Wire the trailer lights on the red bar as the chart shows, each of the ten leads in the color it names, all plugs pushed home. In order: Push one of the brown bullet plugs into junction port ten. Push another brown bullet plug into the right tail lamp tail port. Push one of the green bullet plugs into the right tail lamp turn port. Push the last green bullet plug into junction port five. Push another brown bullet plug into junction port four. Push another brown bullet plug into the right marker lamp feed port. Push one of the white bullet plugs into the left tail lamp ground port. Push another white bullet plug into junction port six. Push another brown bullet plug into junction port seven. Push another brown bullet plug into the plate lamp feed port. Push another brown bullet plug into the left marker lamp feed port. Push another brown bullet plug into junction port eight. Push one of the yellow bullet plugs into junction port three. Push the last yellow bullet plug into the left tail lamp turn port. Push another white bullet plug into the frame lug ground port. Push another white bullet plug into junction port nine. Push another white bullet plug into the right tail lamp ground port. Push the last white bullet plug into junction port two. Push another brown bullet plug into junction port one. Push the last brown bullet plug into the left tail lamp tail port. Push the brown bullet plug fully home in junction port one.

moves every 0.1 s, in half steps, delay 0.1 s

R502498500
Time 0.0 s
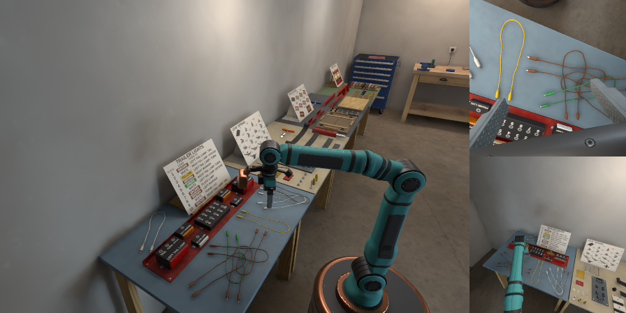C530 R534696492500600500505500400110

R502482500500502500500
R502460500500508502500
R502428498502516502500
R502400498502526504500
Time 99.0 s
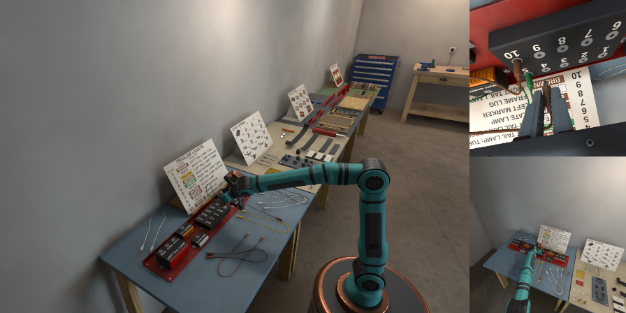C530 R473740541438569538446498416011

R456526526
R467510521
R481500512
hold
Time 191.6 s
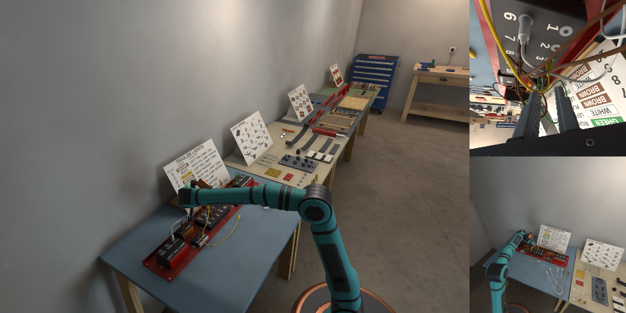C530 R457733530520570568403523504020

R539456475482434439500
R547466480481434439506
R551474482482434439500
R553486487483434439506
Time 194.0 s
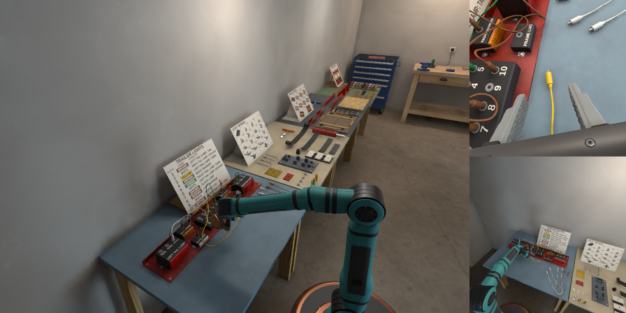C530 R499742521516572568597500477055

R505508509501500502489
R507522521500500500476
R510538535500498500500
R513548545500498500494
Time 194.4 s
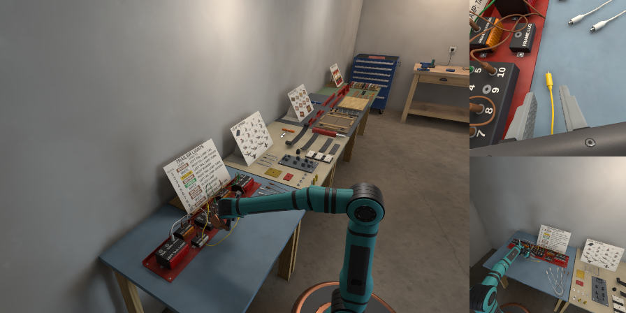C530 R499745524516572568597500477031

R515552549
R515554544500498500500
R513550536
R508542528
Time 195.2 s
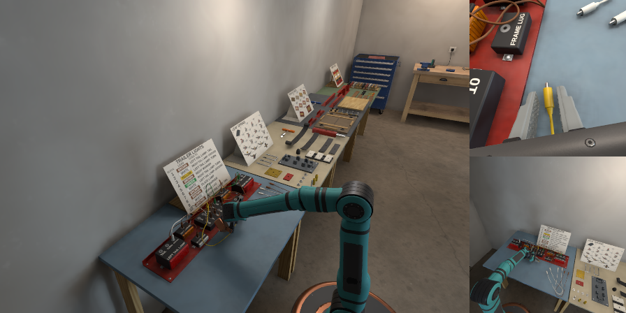C530 R502761536515572568598500478025

hold
hold
R502500499500500500475
hold
hold
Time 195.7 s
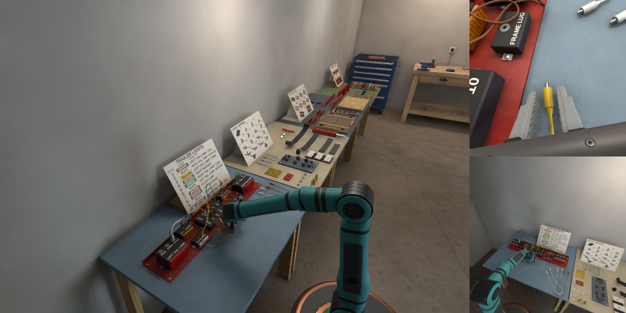C530 R502761536515572568598500478015

hold
hold
hold
R503478496
R502454495499500503500
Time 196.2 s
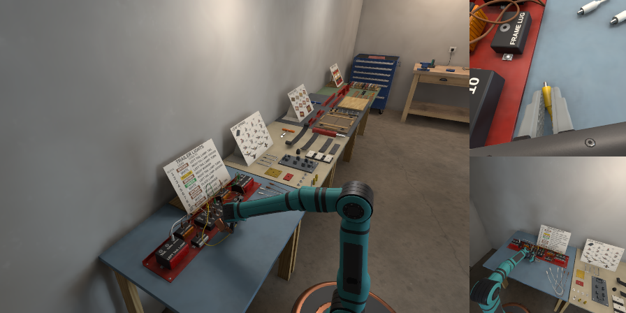C530 R502761536515572568598500478011

R501420493495504512500
R499402489487508523500
R492386479476514532500
R482378469467520541500
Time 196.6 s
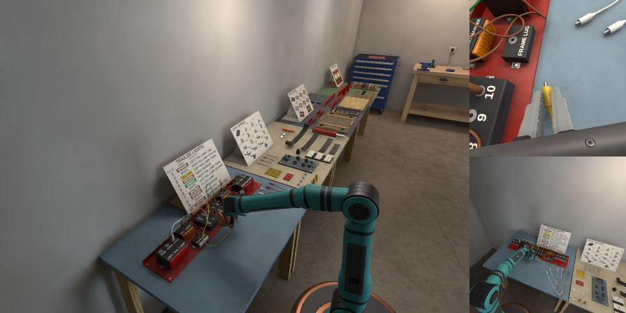C530 R502750535512575565597505476011

R463386451461528543500
R443404434457532544500
R425432417456536539500
R414454408458540535500
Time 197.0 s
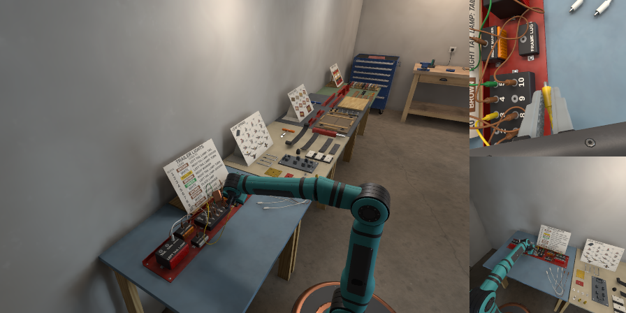C530 R496731527500589546588522459011

R407470401463546532500
R405480399466550530500
R403482398471552527500
R404484399475552526500
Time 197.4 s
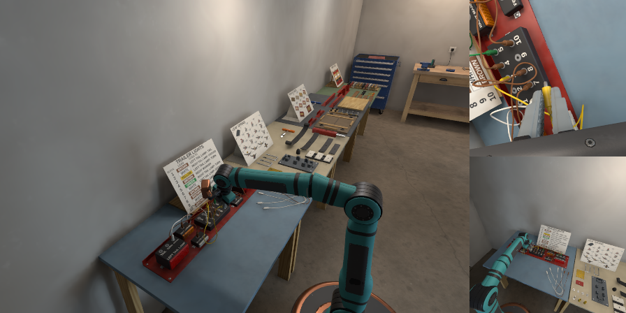C530 R480724511490596526568525432011

R402484396481552529500
R404482398486552534500
R403484399486550540500
R404484399485548547500
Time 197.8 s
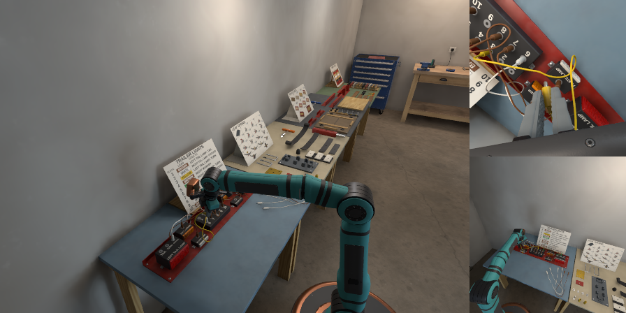C530 R463721493480596518538525411011

R401492404483544551500
R401504409481540556500
R402530424478534558500
R408556441476528558500
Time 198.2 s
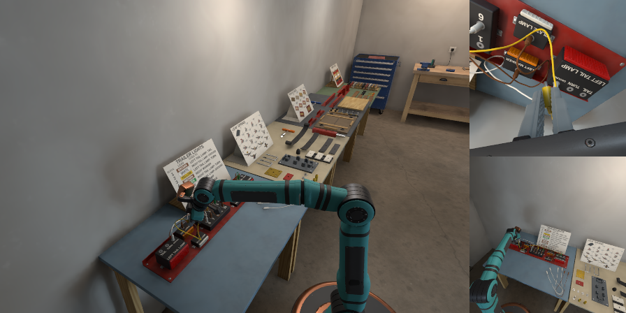C530 R445720477458589518505522403011

R421578468475522553500
R434586490474516545500
R444576505480510529500
R447560508489506517500
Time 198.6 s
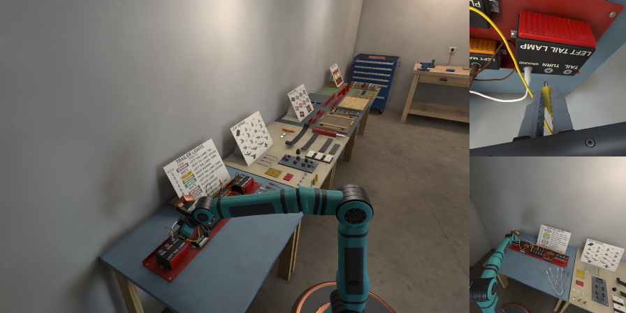C530 R430731469434574513485505401011

R453536508
R461518504
R478504502
hold
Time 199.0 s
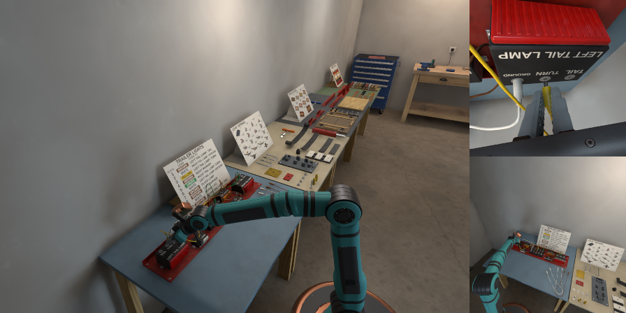C530 R421740471429570512483499402011

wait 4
R502498500
hold
R502498500
hold
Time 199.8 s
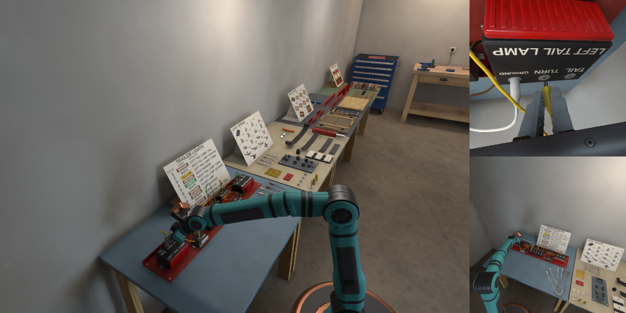C530 R420740471429570512483499402011

hold
R502500498502498500500
R502502500
R500506500502496500500
R500508500
R502510498
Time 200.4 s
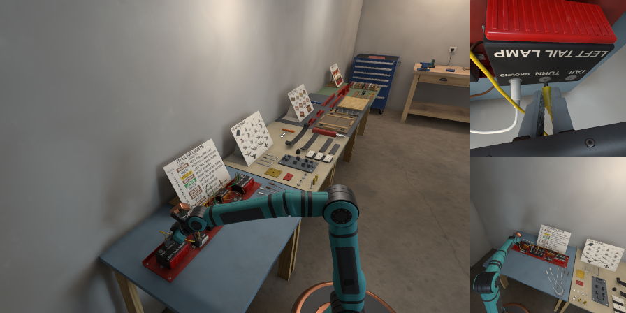C530 R420741471429570511484500401011

R502512498
R502516498
R502520498
R502520498
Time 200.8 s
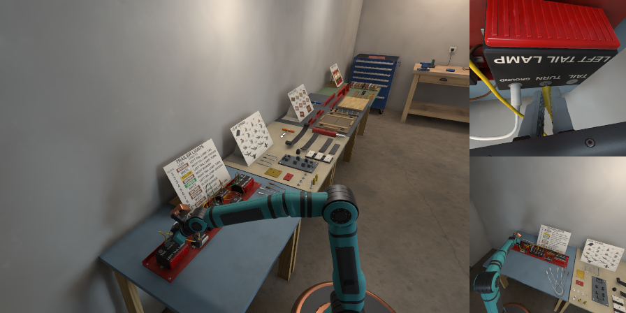C530 R419742471428569511485500401011

R502522498
hold
hold
R502506498
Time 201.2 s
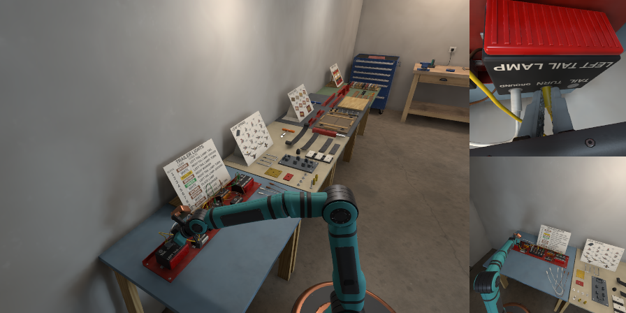C530 R419744471428568511485500401011

R502498498
hold
R502496498
hold
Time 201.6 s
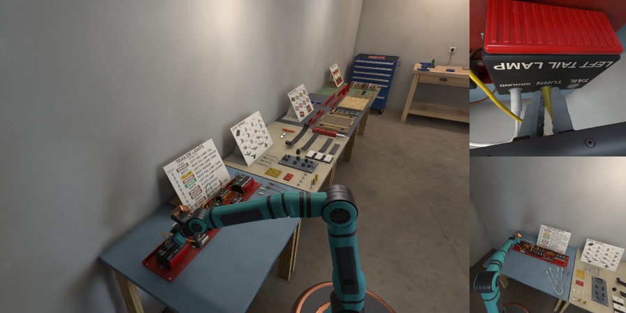C530 R419744471429569511485500401011

hold
R502496498500500498510
R502496498500500500509
hold
R502496498500500500500
hold
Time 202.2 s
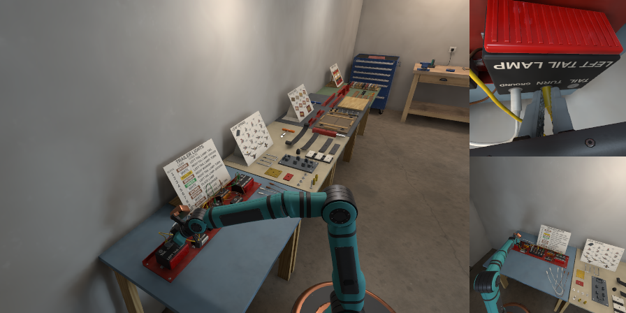C530 R419744471429570511485500401011

hold
hold
hold
R510488499
R522470496
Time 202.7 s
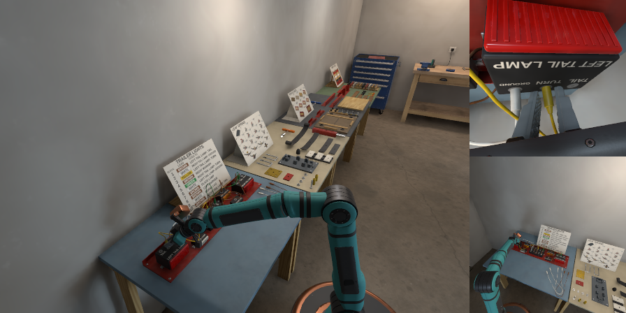C530 R419744471429570511485500401020

R543444496498504502500
R560422498494508501500
R581414510484518502500
R600418531474528504500
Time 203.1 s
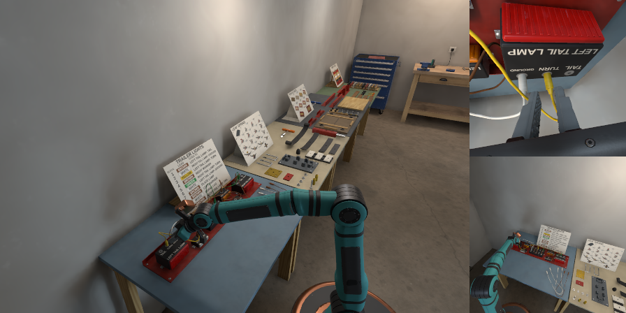C530 R427734471429570512482498402020

R610438556463540505500
R612460579457546507500
R608482592453552507500
R605494598452554507500
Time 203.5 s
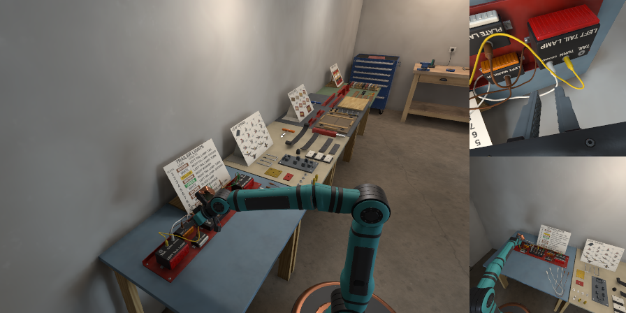C530 R446724481430570513460475412020

R602500598450558508500
R600500596450558509500
R599502595448560510500
R598500595448562510500
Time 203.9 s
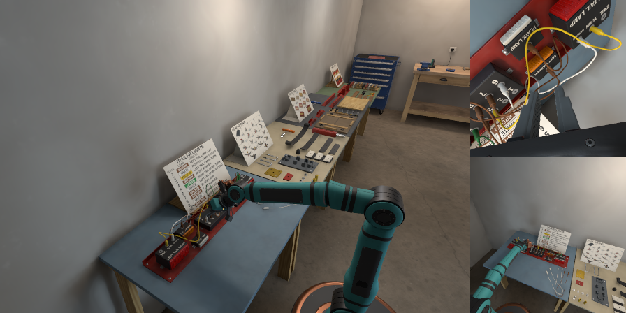C530 R464724498430570515436449442020

R594502594447562510500
R593500591447564511500
R593500590445564511500
R594500589445564513500
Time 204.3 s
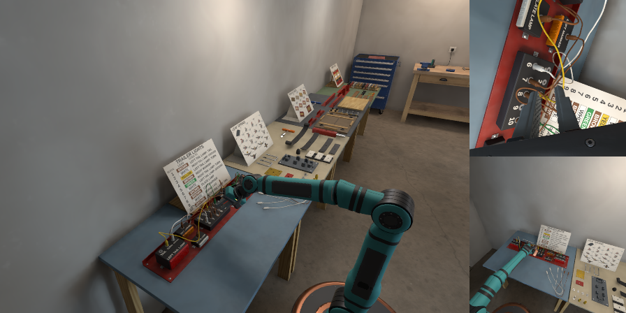C530 R480724515431570518428432490020

R595500591446564513503
R594502590446564513500
R593502592446564513500
R593502592447564513500
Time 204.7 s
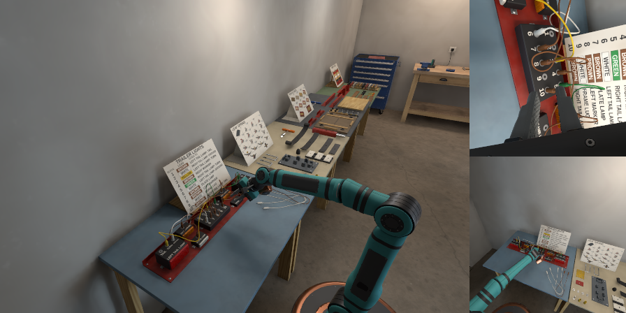C530 R497724530432571520440431540023

R594500594448564515500
R596500593448562517500
R598500596448562517500
R599502596450560516500
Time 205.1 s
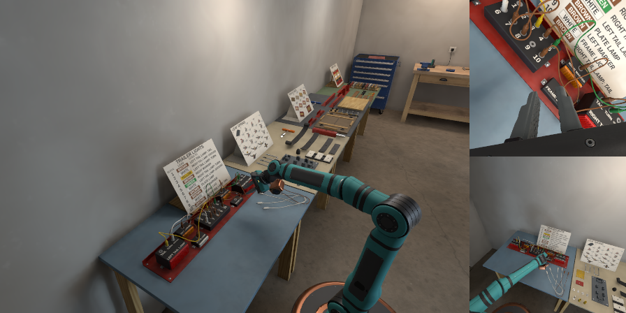C530 R513725547433571522469446579023

R600508599451560514500
R601516597453558515500
R599530595455556515500
R593546590460550516500
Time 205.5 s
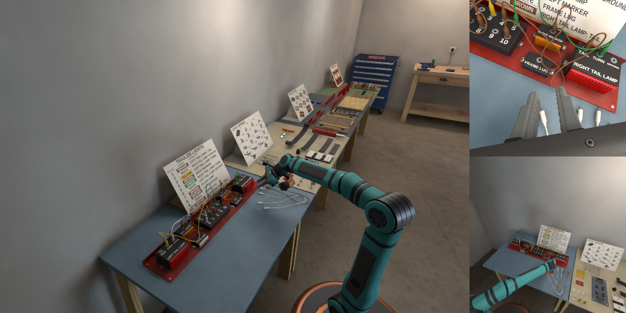C530 R531726564435572524505472596023

R582558580466544513500
R569564567472536509500
R553558550479528508500
R540550538485520506500
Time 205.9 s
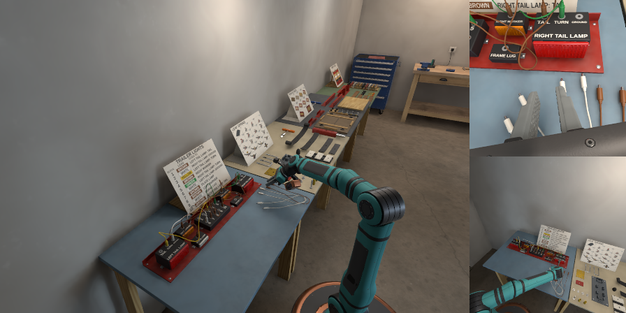C530 R544737578435572526532494595023

R528534524491514504500
R517516512
hold
hold
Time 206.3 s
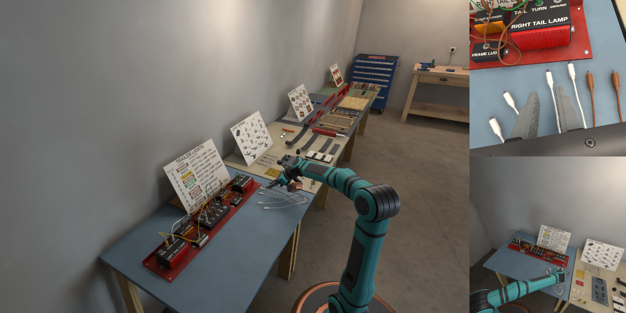C530 R549743582436571527539500592023

R502498499
hold
R496504501
R486514505
R473530511500498500500
R463542514
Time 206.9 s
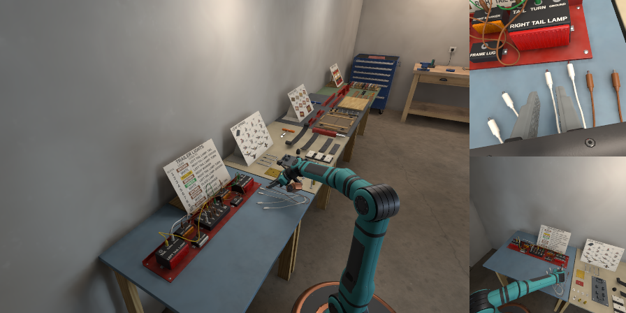C530 R548744583436572527539500592023

R458550518500496500500
R456554518
R461552517
R467548512
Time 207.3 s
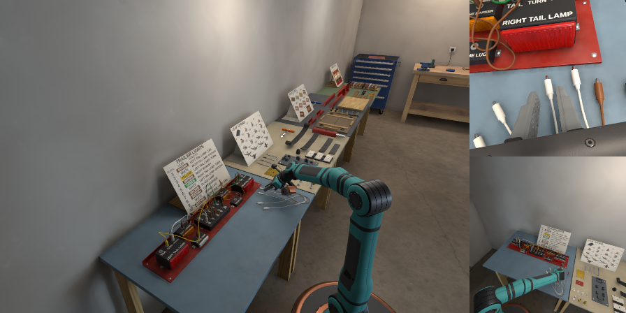C530 R541753586436572526538500593023

R478538507
R488528504
R493516500
hold
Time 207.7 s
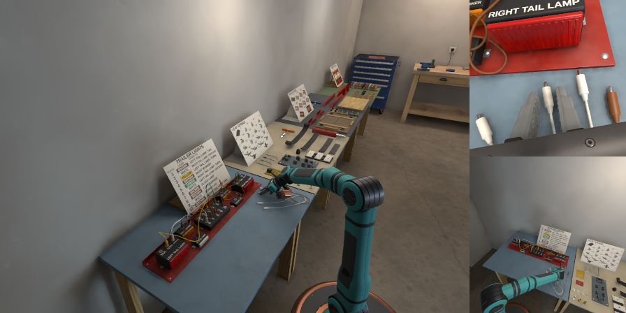C530 R535761588435572526537500593023

R502502499
R502502499500500500477
hold
hold
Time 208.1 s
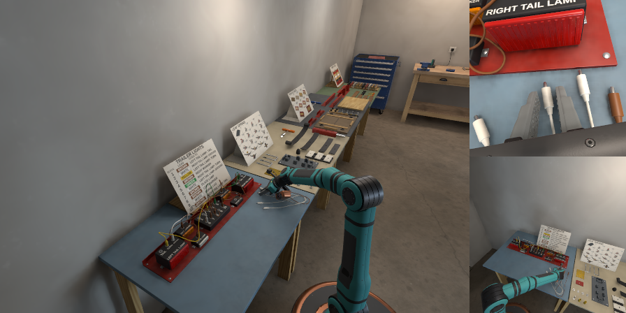C530 R535761588435572526537500593017

hold
hold
hold
R503480498
R505454496502498499500
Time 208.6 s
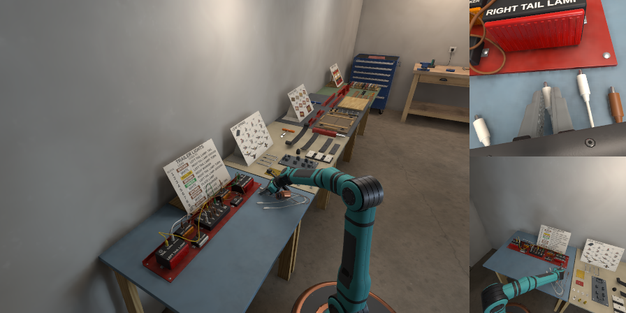C530 R535761588435572526537500593011

R511420494508496497500
R516396491516492495500
R522374489526488491500
R525362483535486486500
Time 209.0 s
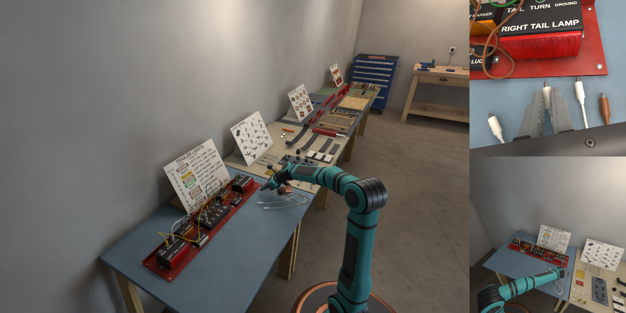C530 R536750587436572527535496593011

R529354479540484483500
R532356475545482482500
R534358472548480478500
R537360469548478475500
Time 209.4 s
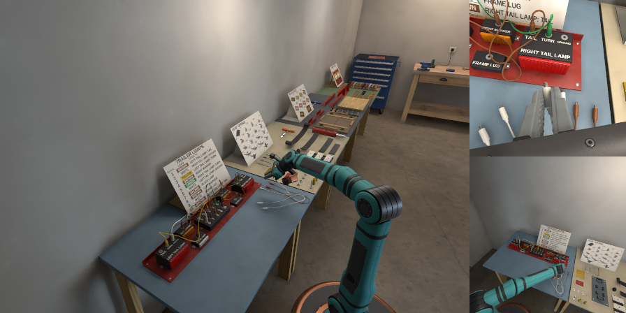C530 R541726584440570538524471593011

R539360465549478472500
R538362467551480471500
R529362473552480468500
R520360483551480464500
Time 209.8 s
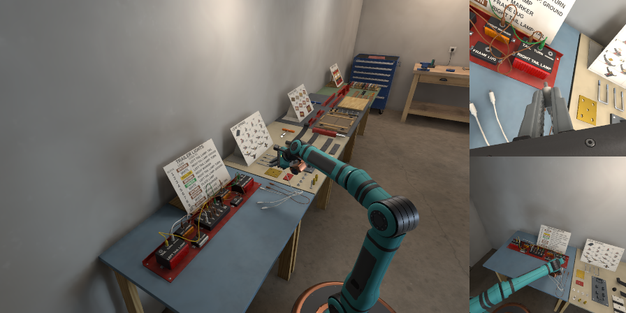C530 R547701579445566550505442581011

R510358490550482463500
R505358496549482462500
R504356498548482461500
R503354499545484458500
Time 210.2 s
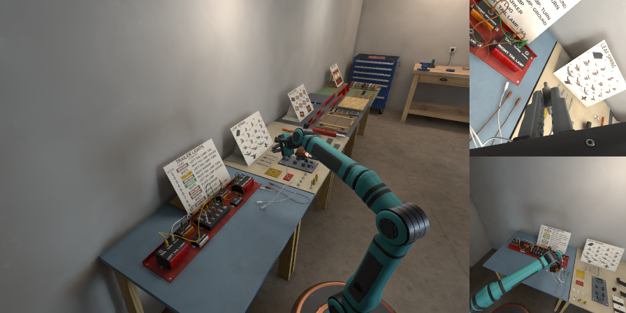C530 R550677577453561564480422560011

R503354499543486457500
R503352499541486458500
R503352499539488458500
R503352499538490459500
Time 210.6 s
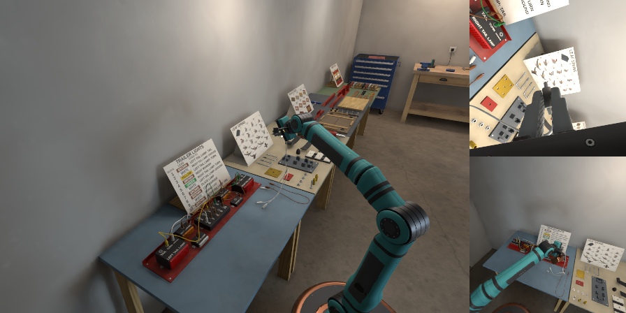C530 R550651577461554575453419535011

R503358499532492463500
R503366499527492467500
R503380499521494473500
R503398499518496478500
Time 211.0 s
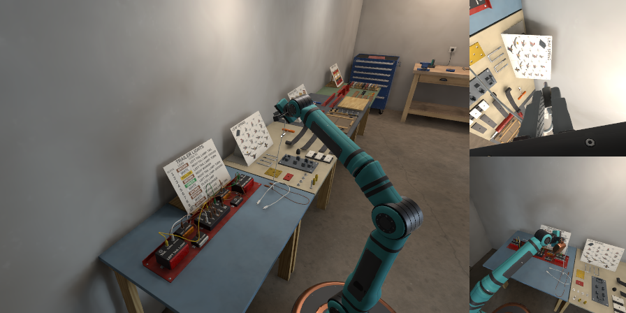C530 R550626577469547583433427516011

R501418498513498484500
R503438499510498489500
R503462499
R503482499504500497500
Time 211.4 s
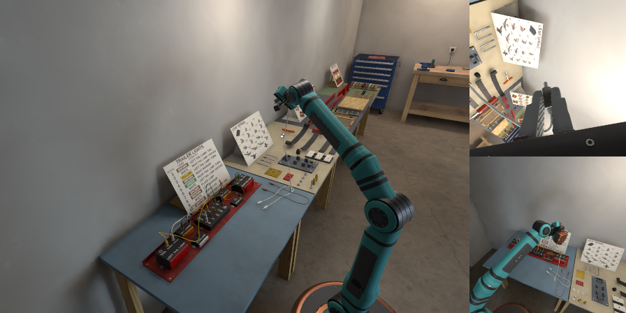C530 R550611577472543586424435508011

hold
hold
hold
hold
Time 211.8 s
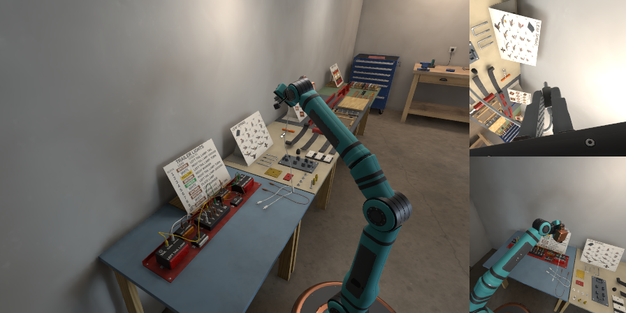C530 R550609577473542586423436507011

hold
hold
hold
hold
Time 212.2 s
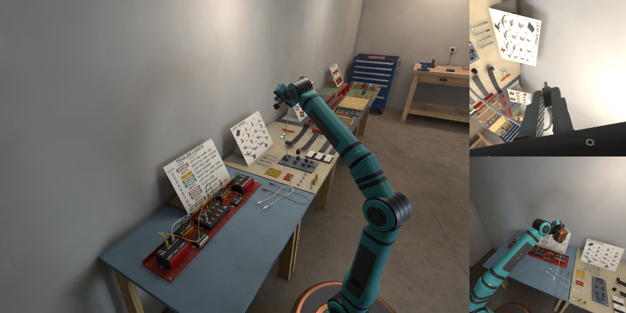C530 R550609577473542586423436507011

hold
hold
hold
hold
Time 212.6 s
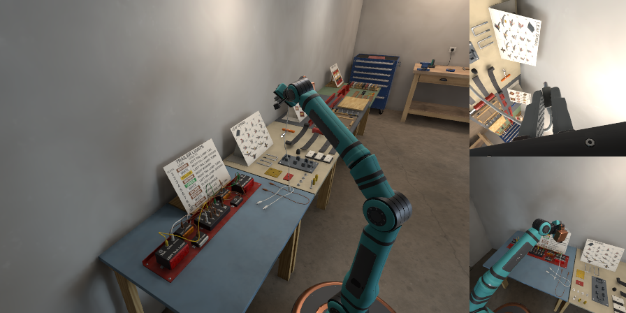C530 R550609577473542586423436507011

hold
hold
hold
hold
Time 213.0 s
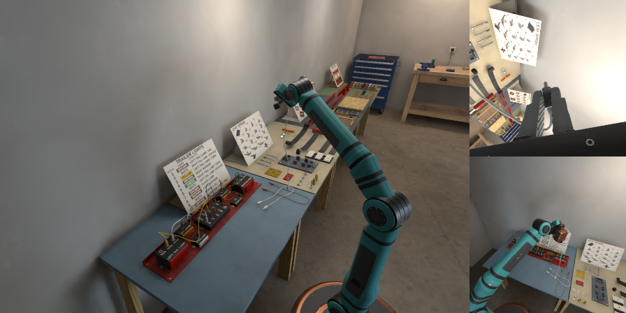C530 R550609577473542586423436507011

hold
hold
hold
hold
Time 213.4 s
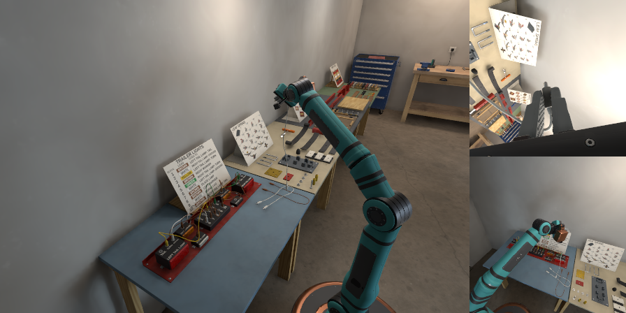C530 R550609577473542586423436507011

hold
hold
hold
hold
